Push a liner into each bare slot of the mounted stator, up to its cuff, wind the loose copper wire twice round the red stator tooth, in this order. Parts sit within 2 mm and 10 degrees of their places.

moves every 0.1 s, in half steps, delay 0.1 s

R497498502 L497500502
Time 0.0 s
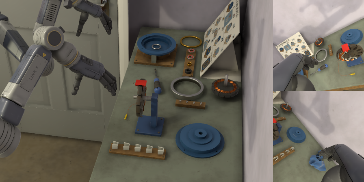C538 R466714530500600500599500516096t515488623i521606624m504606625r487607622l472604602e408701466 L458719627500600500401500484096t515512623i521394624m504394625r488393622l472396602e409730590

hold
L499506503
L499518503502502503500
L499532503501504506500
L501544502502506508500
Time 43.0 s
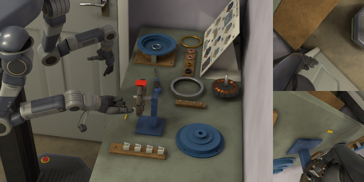C538 R493790596599501490507570571001t516534624i516558626m506543575r490540567l478539560e368789580 L448832734433568531432427512096t515512623i521394624m504394625r488393622l472396602e395791700

R496502497
R498502501
R499502503
Ri500499499
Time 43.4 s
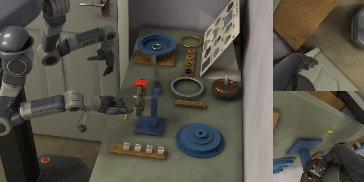C538 R493790595599501490507570571000t515536624i516559626m506543575r490540567l478539560e368789580 L448832734433568531432428512096t515512623i521394624m504394625r488393622l472396602e395791700

hold
hold
hold
R493500504t501498499i499508500
R489500504501500502500t501496499i499510500
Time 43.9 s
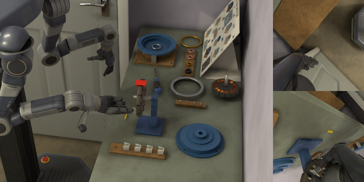C538 R493790595599501490507570571000t515535624i516558625m506543575r490540567l478539560e368789580 L448832734433568531432428512096t515512623i521394624m504394625r488393622l472396602e395791700

R489498504t500494499i499508500
R491498500t500494501i500503500
R494498501t499495501
hold
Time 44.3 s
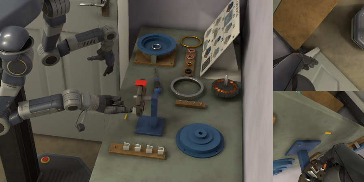C538 R491790596599502490506570571011t516529624i515567625m506544575r490540567l478539560e366789579 L448832734433568531432427512096t515512623i521394624m504394625r488393622l472396602e395791700

hold
R499500498498500501500
hold
hold
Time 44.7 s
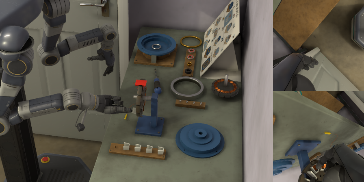C538 R491790596599502490506571570013t515527624i515567625m506544575r490540567l478539560e366789579 L448832734433568531432427512096t515512623i521394624m504394625r488393622l472396602e395791700

hold
hold
R497498499
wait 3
R499494494502502499500t500505500i500493500
R500492491i500491500
R499494494501500497500t500505500i500496500
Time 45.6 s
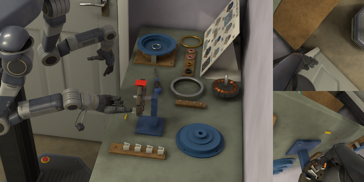C538 R491789595599502489507570571009t515530624i515563625m506543575r490540567l478539560e366789579 L448832734433568531432427512096t515512623i521394624m504394625r488393622l472396602e395791700

R501496497t500504500i500497500
R502498499500500500500t500504500i500498500
R503500501t501509497i502490497m500500499r500500498l501500499
R505504502t500501500i500499500r500500499l501500500
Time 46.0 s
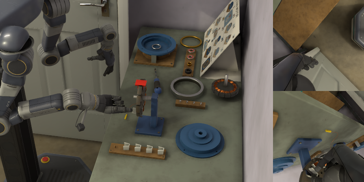C538 R491789595599501489507570571001t515535624i516558625m506543575r490540567l478539560e366789580 L448832734433568531432427512096t515512623i521394624m504394625r488393622l472396602e395791700

R511508503t501509497i502491497m500500498r500500499l501500499
R514508501t502517494i503484493m500500497r500500497l500500497
R521506497t502520492i503483492m500500497l501500497
R526506492t499496502i498508503m500500502r500500501l500500501
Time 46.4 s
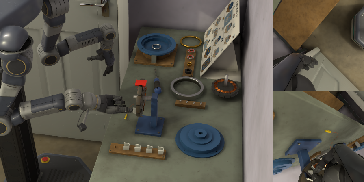C538 R493790597599501490506570571000t516540623i518550622m506544572r490540564l479539558e368789580 L448832734433568530432428512096t515512623i521394624m504394625r488393622l472396602e395791700

R530504488t500494502i498511504r500500502l500500502
R529498486i497511503r500500502
R530496488t500491502i498507502r500500501l500500501
R531498490t499487503i498505501
